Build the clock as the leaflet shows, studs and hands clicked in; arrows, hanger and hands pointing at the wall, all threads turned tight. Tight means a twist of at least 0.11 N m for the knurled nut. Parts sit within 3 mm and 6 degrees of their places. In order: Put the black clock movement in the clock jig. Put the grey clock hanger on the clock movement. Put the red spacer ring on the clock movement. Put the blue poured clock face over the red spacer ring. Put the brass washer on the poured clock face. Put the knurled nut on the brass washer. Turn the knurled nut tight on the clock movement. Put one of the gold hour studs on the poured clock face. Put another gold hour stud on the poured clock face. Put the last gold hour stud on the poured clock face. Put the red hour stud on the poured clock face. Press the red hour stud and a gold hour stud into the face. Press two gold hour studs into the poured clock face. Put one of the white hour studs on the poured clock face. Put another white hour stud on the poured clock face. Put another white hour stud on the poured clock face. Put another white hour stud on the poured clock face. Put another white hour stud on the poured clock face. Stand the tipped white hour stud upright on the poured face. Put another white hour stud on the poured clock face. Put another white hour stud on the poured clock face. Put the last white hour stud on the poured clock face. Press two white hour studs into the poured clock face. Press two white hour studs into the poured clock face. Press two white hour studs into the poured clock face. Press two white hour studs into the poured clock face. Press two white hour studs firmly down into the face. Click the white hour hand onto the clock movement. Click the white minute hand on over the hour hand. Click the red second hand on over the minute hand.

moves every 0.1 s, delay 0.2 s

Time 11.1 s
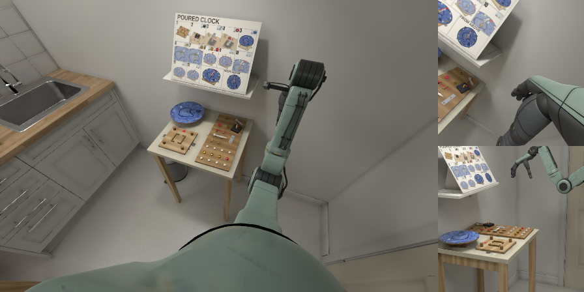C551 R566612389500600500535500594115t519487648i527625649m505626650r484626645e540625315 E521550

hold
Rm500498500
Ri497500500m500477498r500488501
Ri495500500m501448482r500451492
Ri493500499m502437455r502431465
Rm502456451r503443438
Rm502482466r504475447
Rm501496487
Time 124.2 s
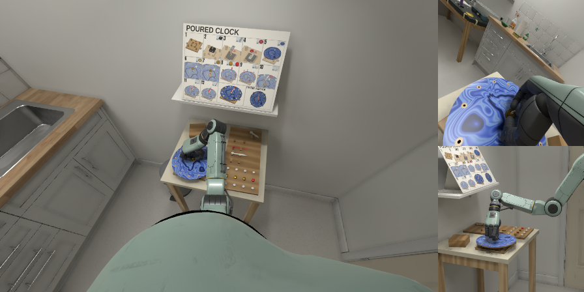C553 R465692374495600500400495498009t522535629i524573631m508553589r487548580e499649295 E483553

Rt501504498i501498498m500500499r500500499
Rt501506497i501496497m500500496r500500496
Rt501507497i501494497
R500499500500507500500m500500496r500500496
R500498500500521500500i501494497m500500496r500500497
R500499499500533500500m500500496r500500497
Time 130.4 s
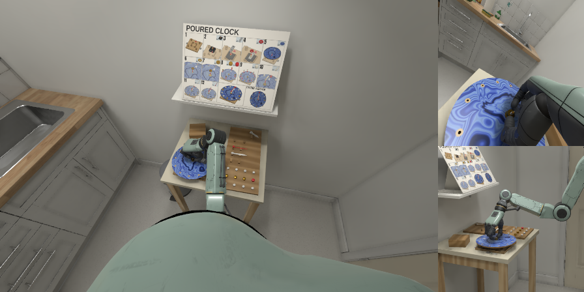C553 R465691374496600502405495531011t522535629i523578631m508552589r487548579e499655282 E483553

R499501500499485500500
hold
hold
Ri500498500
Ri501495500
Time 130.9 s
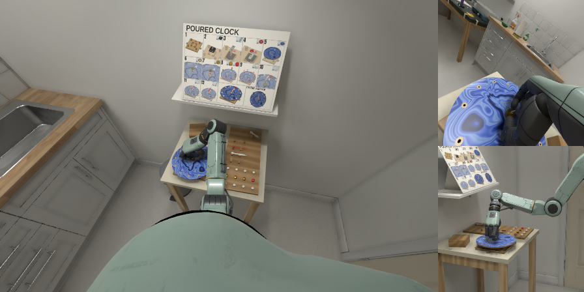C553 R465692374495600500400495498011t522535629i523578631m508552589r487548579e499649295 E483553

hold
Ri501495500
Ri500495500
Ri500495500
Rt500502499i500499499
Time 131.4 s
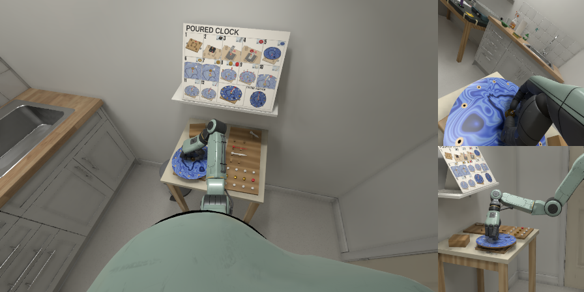C553 R465692374495600500400495498008t522535629i524572631m508552589r487548579e499649295 E483553

Rt500505498i501497497m500500498r500500498
Rt500507497i501495496m500500496r500500496
hold
R500500499500503500500t501506498i501494498m500500496r500500497
R500500500500516500500m500500496r500500497
R501500500500529500500m500500496r500500497
R501500499500536500500m500500496r500501497
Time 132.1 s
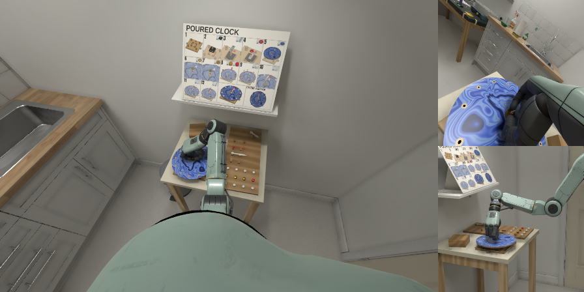C553 R465692374495600500400495500005t522537628i524571630m508552585r487549575e499649294 E483553

R501501499500540500500t501507498i501494498m500500496r500501497
R501501499501540500500
R501501499501537500500i501493497m500501497r500501497
R501501499501535500500
R501501500500534500500
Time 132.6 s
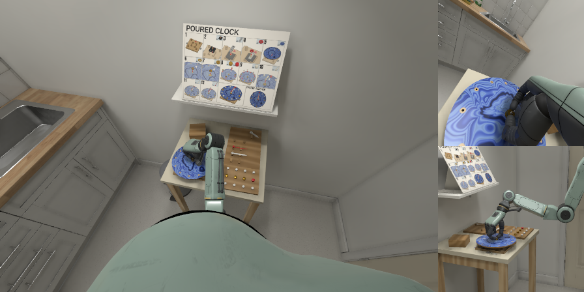C553 R466691374496600502421495561004t522538628i525570631m508553578r487550570e498658275 E483553

R501501499500533500500m500501499r500501499
R500501499501532499500
R500501499501531499500
R500501499500531500500
R500501499500532500500
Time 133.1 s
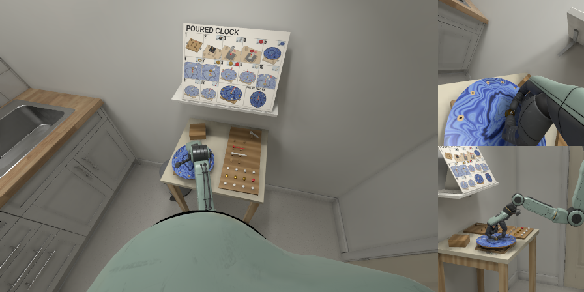C553 R467691374498600504473495596005t522538629i524570631m508554576r487551568e495661263 E483553

R500501499500532499500
R500501499500532499500
R500501499500534499500
R500501499500536499500
R499501499499538499500
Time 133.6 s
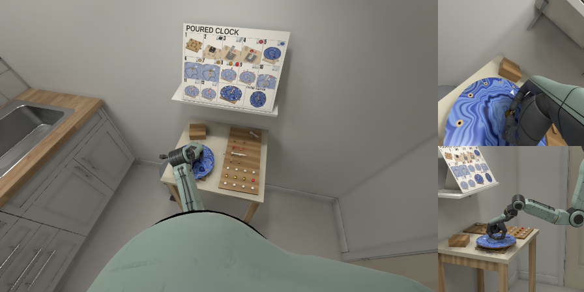C553 R467691374501600505539495592005t522538629i524570631m508554576r487551568e489660266 E483553

R499501499499540500500
R499501499499540500500
R499501499499535499500
R499501499499527499500
R499501500499515500500
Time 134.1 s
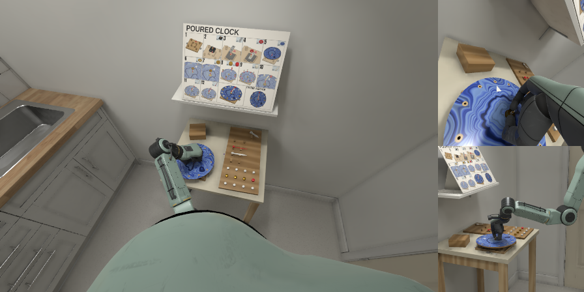C553 R467692373503600503587495549005t522538629i524570631m508554576r487551568e480655278 E483553

hold
hold
Rt501505498i501495498
Rt500501499i500499499
Rt500499500i500501500
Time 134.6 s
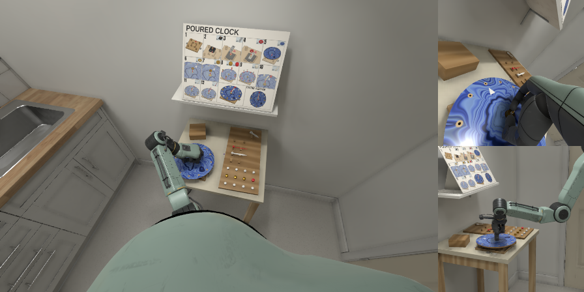C553 R467692373505600501597495525005t522538629i524570631m508554576r487551568e476651286 E483553

hold
Rt500499500i500501500
Rt500498500
Rt500496500i499503500
Rt500495500i499504500
Rt500498500m500500501r500500501
Rt501501500i500503500m500499506r500498506
R500499500500497500500t501503500m500499507r500499506
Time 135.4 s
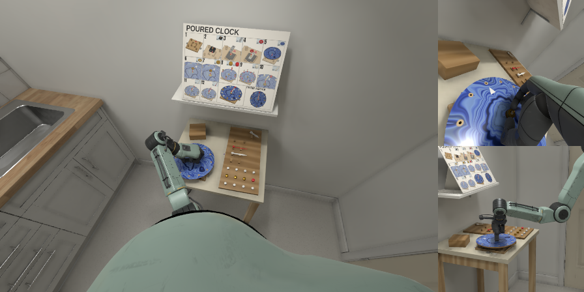C553 R467692373505600501597495525014t521532628i523576631m508554576r487551568e476651285 E483553

R501498500500484500500m500500507r500499507
R501498500500471500500t500502500m500500507r500499506
R501499500500463500500m500499506r500499505
R501499501501459500500m500499504r500499503
R501500501501460500500
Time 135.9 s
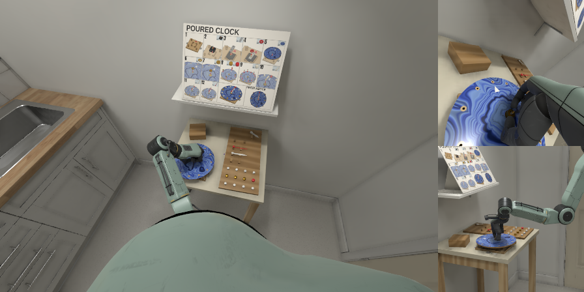C553 R467691373504600502585496553011t522535628i524577631m508553586r487549577e479654279 E483553

R501500501501462500500m500500501
R501500502501464501500
R500500501500466501500
R500500501500467501500
R500500501501468501500
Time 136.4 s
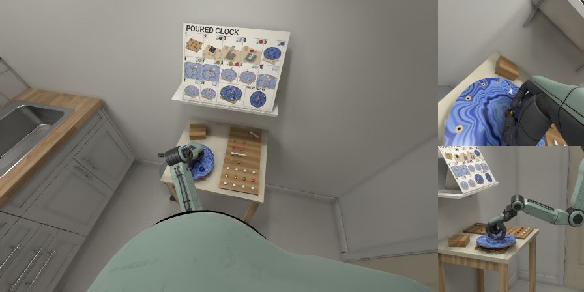C553 R467691374502600504528495596010t522535628i524577631m508552589r487548579e490660265 E483553

R500500501501469501500
R499500501500469501500
R499500501500469501500
R500500502500469501500
R500500501500467500500
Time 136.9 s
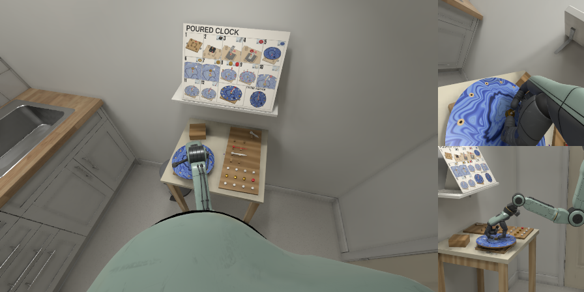C553 R466691374499600505468495595010t522535628i524577631m508552589r487548579e495661263 E483553

R499500501500466500500
R499500501499465500500
R499500500499463500500
R499500500499460501500
R499500500499461501500
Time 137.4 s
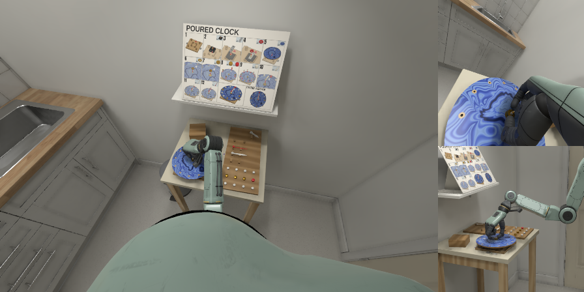C553 R466691374497600503417495556010t522535628i524577631m508552589r487548579e498658275 E483553

R500501500499466500500
R499502500499474500500
R499500500499486500500
hold
R500500499
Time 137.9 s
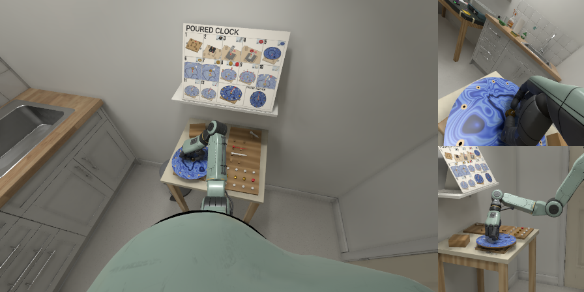C553 R465692374495600500400495498010t522535628i524577631m508552589r487548579e499649294 E483553

hold
Rt500502500i500497500
Rt500504500i500495500
Rt500504500i500495500
Rt500499500i501495500
Ri501495500
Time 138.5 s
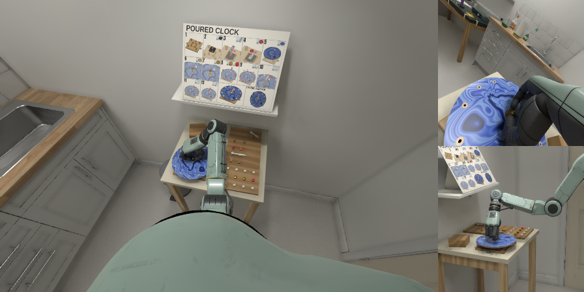C553 R465692374495600500400495498008t522537629i524575631m508552589r487548579e499649295 E483553

Rt500500499i500499499
Rt500504499i500498498m500500498r500500499
Rt501507498i501496497m500500496r500500496
R501500500500504500500i501495497
R501500500500517500500t501507498i501494498m500500496r500500496
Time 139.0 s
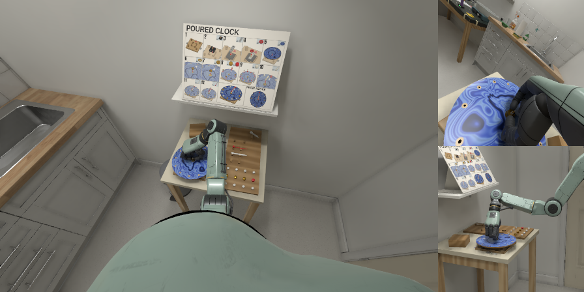C553 R465692374495600500400495498006t522536628i524571631m508553589r487548579e499649295 E483553

R501500500500530500500m500500496r500500497
R501500500500538500500m500500496r500500497
R501501500500541500500m500500496r500501497
R501501500501539500500t501506497m500500496r500501497
R501501499501537499500
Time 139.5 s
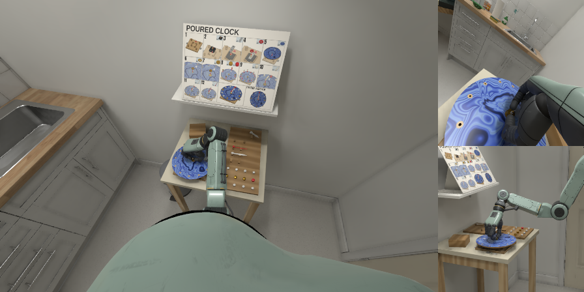C553 R466692374495600501407495537004t522538629i524571631m508553582r487548573e499655283 E483553

R501501499500535499500m500501497r500501497
R500501500500534500500
R500501499501533500500
R501501499501532499500i501494497m500501499r500502499
R501501499500531499500
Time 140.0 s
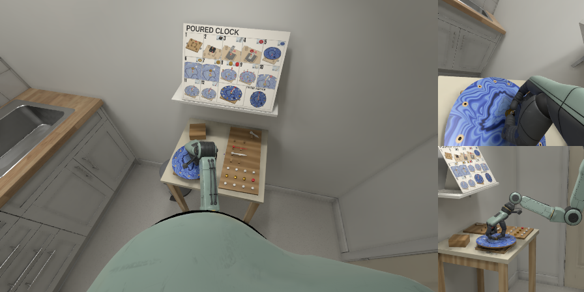C553 R466692374497600503452496588005t522538628i524570631m508554577r487550569e497660266 E483553

R500501499500531500500
R500501499500531500500
R500501499500532499500
R500501499500533499500
R500501499500534499500
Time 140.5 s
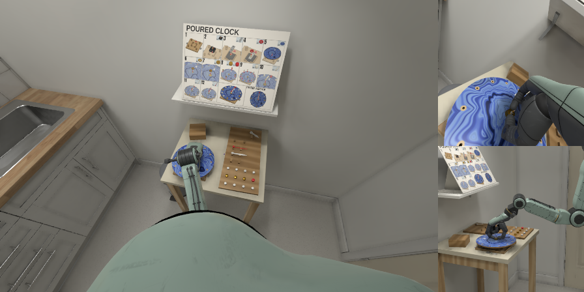C553 R467692374500600505510495599005t523538628i524571631m508555576r487552568e493661262 E483553

R500501499500535500500
R499501499499537500500
R499501499499540500500
R499501499499540499500
R499500499499535499500
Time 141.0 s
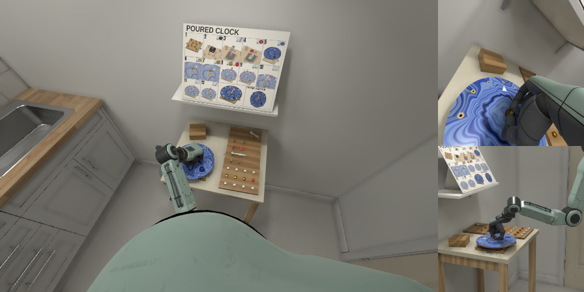C553 R467692373503600504569495572005t523538628i524571631m508555576r487552568e485658271 E483553

R499500500499527500500
R500500500499514500500
hold
hold
Rt500505498
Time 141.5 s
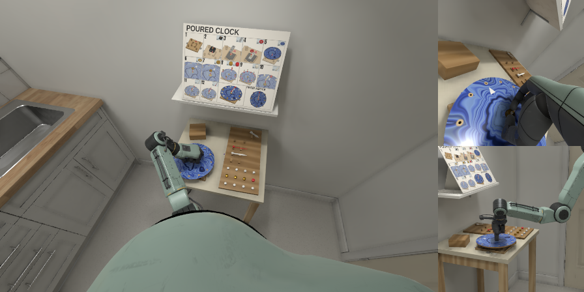C553 R467692372505600502597495525005t523538628i524570631m508555576r487552568e476651285 E483553

Rt500502499i500497499
Rt500499500i500501500
hold
Rt500499500i500501500
Rt500499500i500501500
Rt500498500i500502500
Rt500496500i499504500
hold
Rt500499500i500503500m500499505r500498505
Rt500502500m500500507r500497508
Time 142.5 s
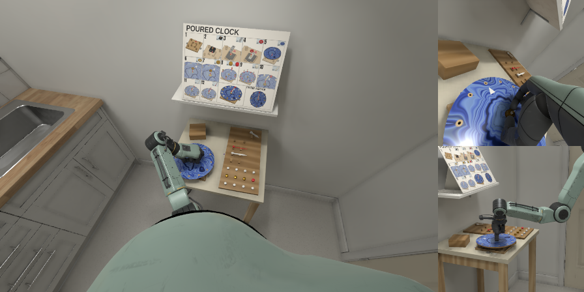C553 R467692372505600501597495525011t522534628i524574631m508555576r487552568e476651285 E483553

R500499500500490500500m500500507r500497508
R500498501500475500500m500500507r500499506
R501498500500465501500m500499506r500500504
R501499500500460501500
R501500501501459500500m500499502
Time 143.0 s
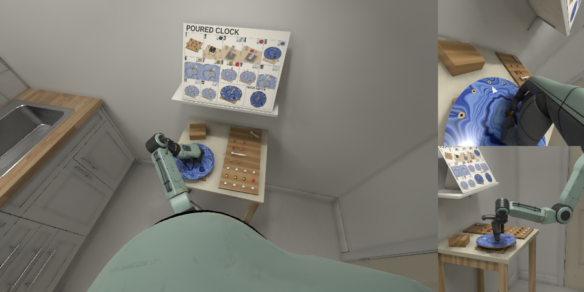C553 R467692372505600502591495542012t522535628i524577631m508554585r487548577e478653281 E483553

R501500502501461500500r500500501
R500500502501463501500
R500500501501465501500m500500501
R500500501501467501500
R500500501500468501500
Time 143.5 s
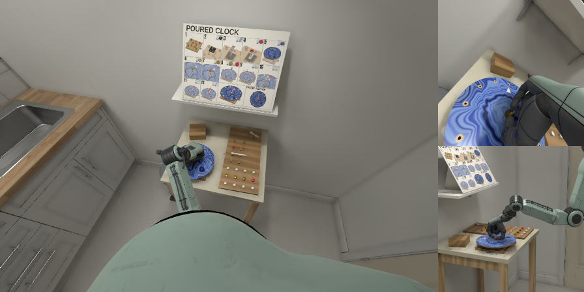C553 R467691373502600504539496592011t522535628i524577631m508553589r487549580e490660265 E483553

R500500501500468500500
R500500501501469501500
R500500501500469501500
R499500501500469501500
R499500501500468501500
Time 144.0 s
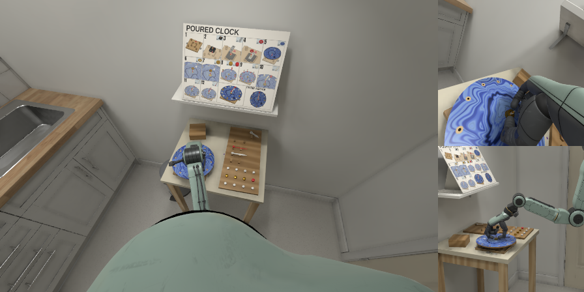C553 R467691374500600505479495598011t522535628i524577631m508553590r487549580e495661262 E483553

R499500501500467500500
R499500501499466500500
R499500500499465501500
R499500500499462501500
R499500500499460500500
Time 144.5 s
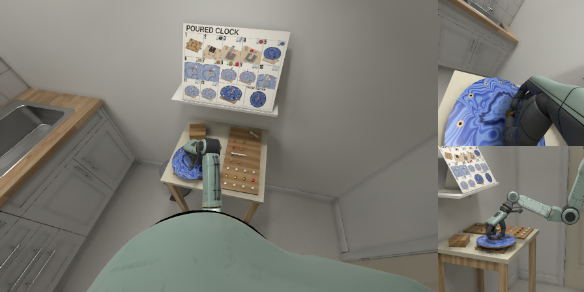C553 R466691374497600503421495562011t522535628i524577631m508553590r487549580e498657276 E483553

R500500501499463500500
R500501500499469500500
R499501499499481500500
R499500499499492500500
hold
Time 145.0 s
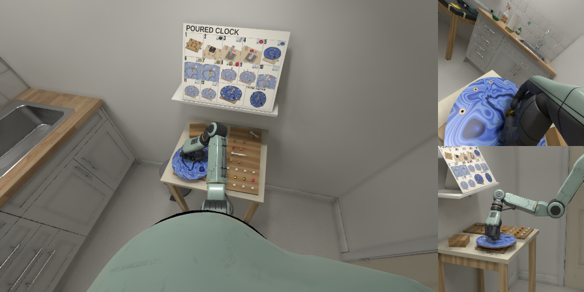C553 R465692374495600501400495505011t522535628i524577631m508553590r487549580e499650292 E483553

R500500500
Ri500499499
Rt500504501i500495500
Ri500495500
Rt500499500i501495500
